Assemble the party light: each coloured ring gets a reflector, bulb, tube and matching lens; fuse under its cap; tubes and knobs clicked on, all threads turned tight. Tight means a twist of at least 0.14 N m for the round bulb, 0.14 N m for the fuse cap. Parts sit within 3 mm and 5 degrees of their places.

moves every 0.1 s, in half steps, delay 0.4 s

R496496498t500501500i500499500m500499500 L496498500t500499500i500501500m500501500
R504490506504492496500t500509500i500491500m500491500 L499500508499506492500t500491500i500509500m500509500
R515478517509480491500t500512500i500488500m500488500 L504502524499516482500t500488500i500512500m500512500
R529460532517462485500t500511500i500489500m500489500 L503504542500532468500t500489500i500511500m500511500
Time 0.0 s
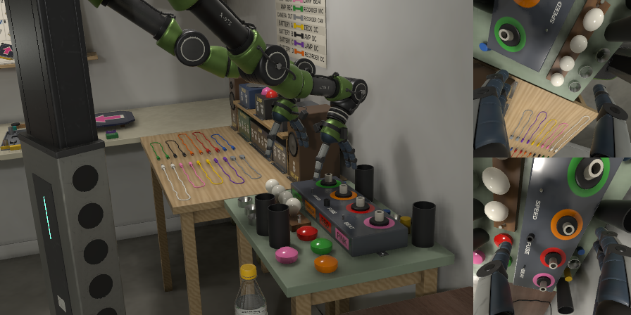C517 R564639659500600500578500563126t500425646i512574647m488574647e514552619 L532628685500600500422500437126t500575645i512426647m488426647e464546678

R537442543522444478500t500510499i500490499m500490499 L503504560501550456500t500489500i500511500m500511500
R534432548524432476500t500511500i500489500m500489500 L493498567502562450500t500489500i500511500m500511500
R525426544524424474500t500511500i500489500m500489500 L481490566504570448500t500489500i500511500m500511500
R509428533520420476500t500512500i500488500m500488500 L466482559508576451500t500489500i500511500m500511500
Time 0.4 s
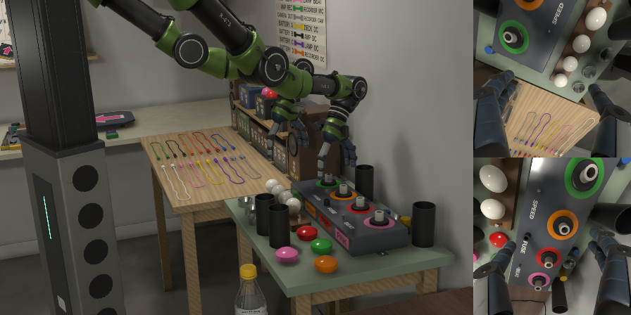C517 R566637660503600503574496568112t500435646i512563647m488563647e514553618 L533628687506600499419504442112t500565646i512436647m488436647e463548679

R494432521516418477500t500511500i500489500m500489500 L452476550515580457500t500489500i500511500m500511500
R478438506510418479500t500511500i500489500m500489500 L437470541519582462500t500489500i500511500m500511500
R463444493507418481500t500511500i500488500m500488500 L422466534522584468500t500489500i500511500m500511500
R450450480501416484500t500512500i500488500m500488500 L408464527524584476500t500489500i500512500m500512500
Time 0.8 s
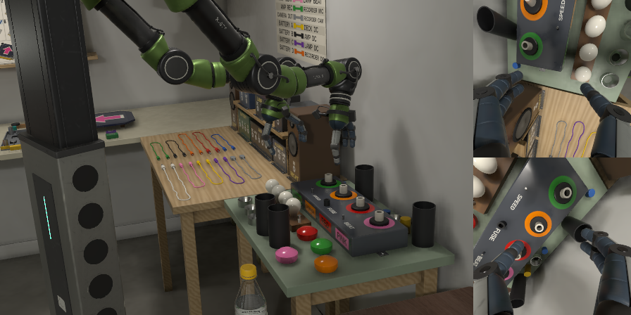C517 R573626668511597520541477588086t500447646i512551647m488551647e509557617 L533628698533594493408530473087t500553646i512449647m488449647e450559680

R437458465497416484500t500511500i500489500m500489500 L397464522529586482500t500488500i500512500m500512500
R428464449493416485500t500509498i500493499m500493499 L385462517531586490500t500495499i500504499m500504499
R419468436489416487500t500503500i500497500m500497500 L375460516536586495500t500483495i500513497m500513497
R414470422485416487500t500510498i500493499m500493499 L367460514536586503500t500495499i500504499m500504499
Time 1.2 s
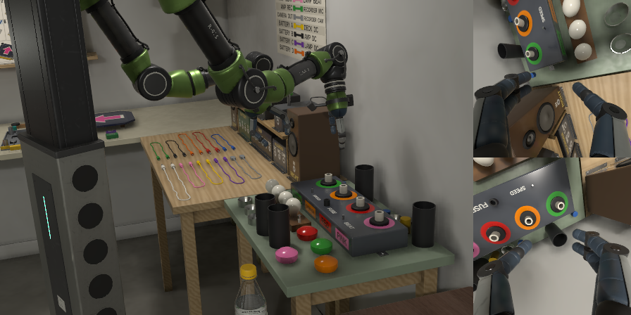C517 R569616670509594532492469595060t500461646i512538647m488538647e500565611 L523623705547587482416550520061t500540646i512461647m488461647e433569679

R409474413481416487500t500517495i500486497m500486497 L361458515539584511500t500487497i500510498m500510498
R408476403477418488500t500505499i500496499m500496499 L359456517541582517500t500506502i500497501m500497501
R410476395475420488500t500493502i500504501m500504501 L357454517542578523500t500506502
R411474391473424488500 L359452521540574527500
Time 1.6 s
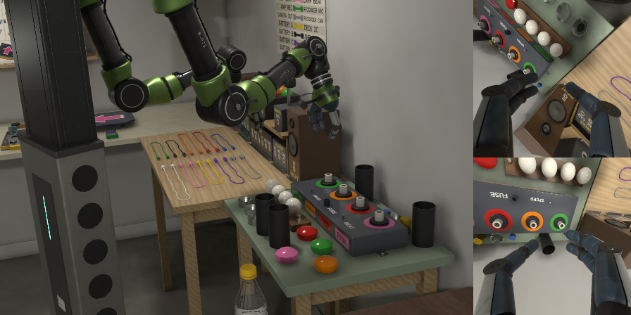C517 R557610662502595531446475580042t500470645i512529646m488529646e488573602 L503616708542587476441547566035t500526644i512473645m488473645e416576674

R415470388471428488500 L361448523541570531500i500498501m500498501
R426472397473438490500 L379452521537558531500
R441474416477450492500 L403458520530546528500
R461482443486466495500 L437470513520530521500
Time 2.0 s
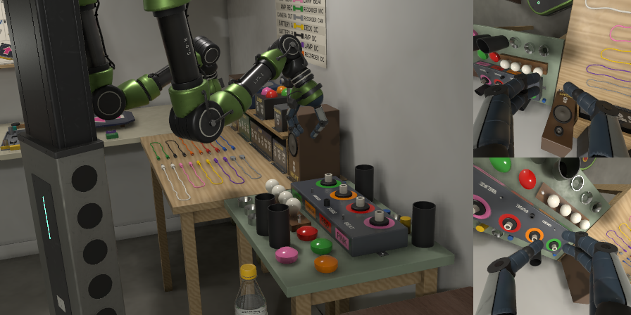C517 R542606645497598518413489548032t500475644i512525646m488525646e473578588 L479609712523596482477524594037t500528645i512473646m488473646e401579667

L466484507
hold
R498500496498498500500
L498500500
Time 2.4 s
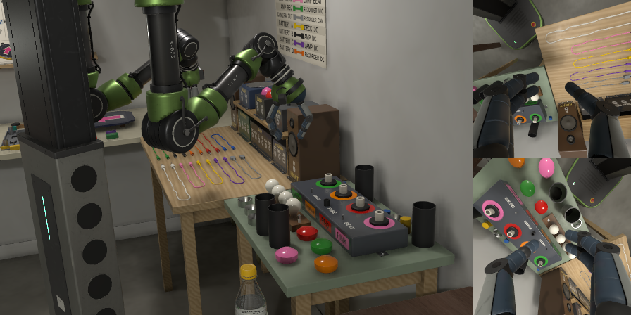C517 R530601629500600503401499516040t500471646i512528647m488528647e459579574 L460601716503600497507503600040t500529646i512472647m488472647e389579661

hold
R498498498 B500500499
B502499490
B505497475
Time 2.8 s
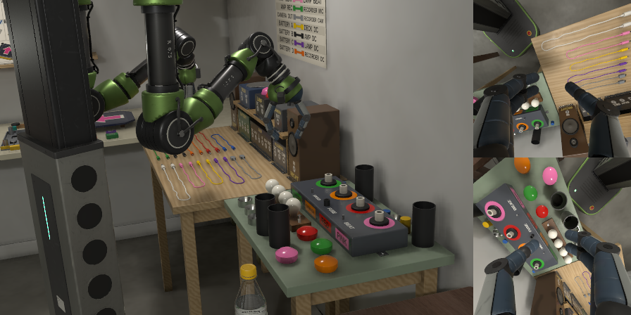C517 R529600626500600500401500511040t500471646i512528647m488528647e457579571 L457600717500600500511500599040t500529646i512472647m488472647e387579659

B508496459
B510495446
B512493438
B513492433
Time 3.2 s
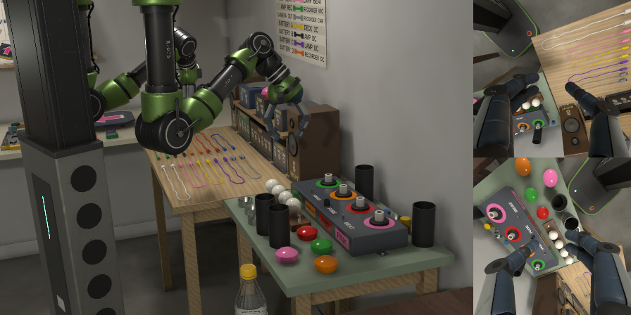C517 R529600624500600500401500513040t500471646i512528647m488528647e456579570 L459600716500600500513500599040t500529646i512472647m488472647e388579660

B513493433
B512494438
B510494448
B508495460
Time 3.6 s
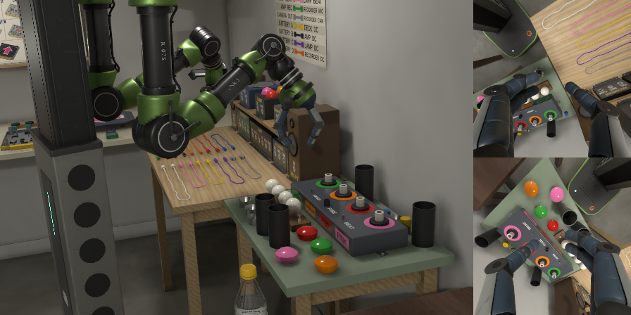C517 R536600605500600500405500530040t500471646i512528647m488528647e455579565 L483600707500600500530500595040t500529646i512472647m488472647e401579664

B505498475
B504500491
B511500499
B523500501
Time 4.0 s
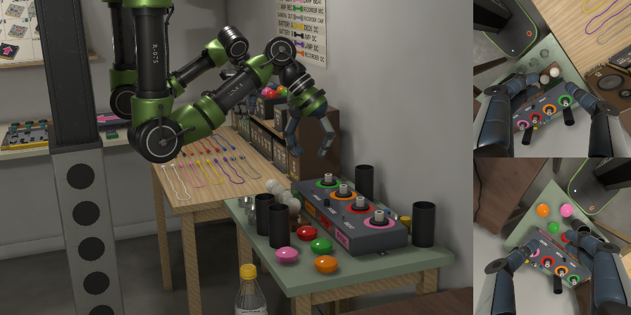C517 R539600584500600500411500546040t500471646i512528647m488528647e452579558 L505600694499600500546500589040t500529646i512472647m488472647e417579666

B532500501
B533500501
B525500500
B511500500
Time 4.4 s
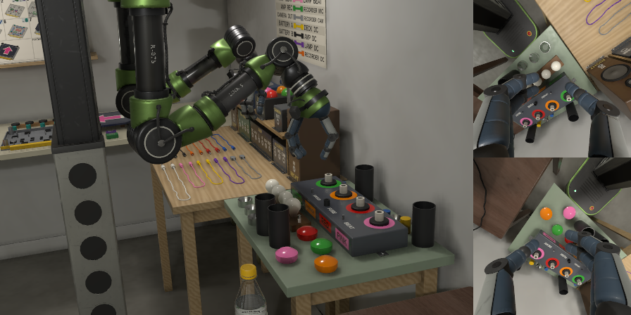C517 R541600581501600500413501549040t500471646i512528647m488528647e453579557 L510600692500600500549500587040t500529646i512472647m488472647e423579666

hold
hold
hold
hold
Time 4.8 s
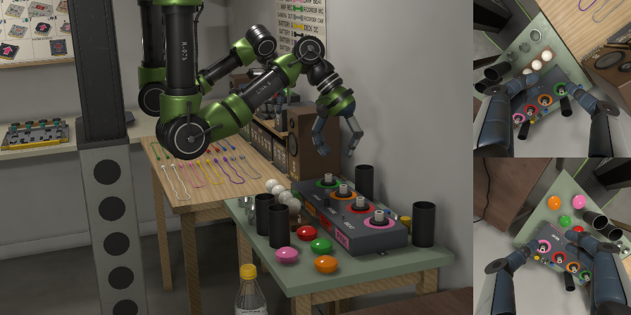C517 R557601585499600500413500549040t500471646i512528647m488528647e466579561 L525601696499600500549501587040t500529646i512472647m488472647e436579670

hold
hold
hold
hold
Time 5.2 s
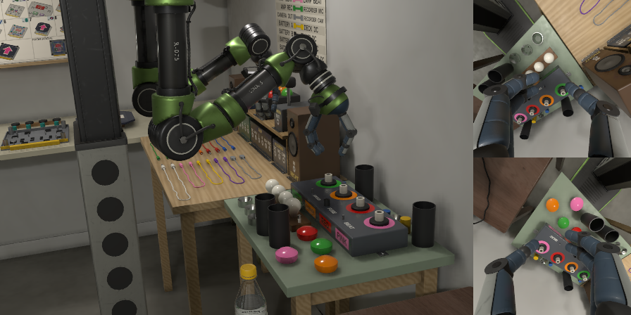C517 R551600584501600500413501549040t500471646i512528647m488528647e465579561 L520599695500600500549500587040t500529646i512472647m488472647e435579670

hold
hold
hold
hold
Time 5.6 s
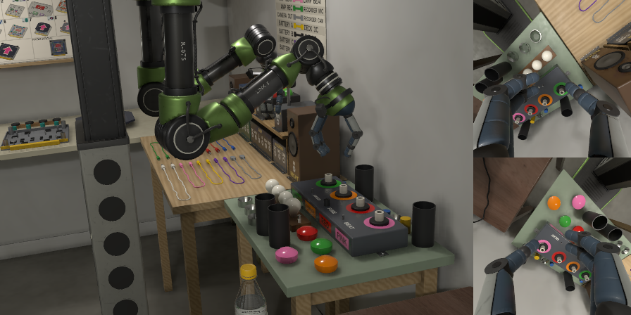C517 R555601585500600500413500549040t500471646i512528647m488528647e466579561 L524601696499600500549500587040t500529646i512472647m488472647e436579670

L524516502492478503500t500499500
L546534502484454503500t500495499i500504499m500504499
L573556504474426504500t500498500i500502500m500502500
L587572509466404503500t500495499i500504499m500504499
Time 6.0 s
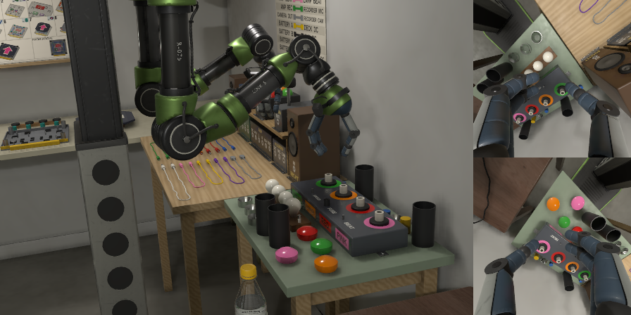C517 R553600585500600500413500549040t500471646i512528647m488528647e466579561 L522600695500600500549500587040t500529646i512472647m488472647e436579670

L593584513464390499500t500501500i500500501m500500501
L592590519467384494500t500501500
L580594524473382490500
L568596527477380490500
